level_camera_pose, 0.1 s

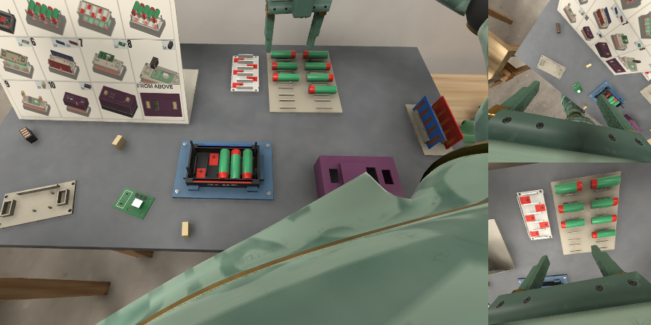R 97 326 462, 0 100 -1, 100 0 9, 80. L -360 153 231, 0 100 0, 88 0 48, 110. Base. Head -29 62. Camera 472, 0 88 47, 100 0 0
R524581366500600499600500509080 L410538308500600500588500548110 B500500500 E500500

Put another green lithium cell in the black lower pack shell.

R526588371501600500600499500080
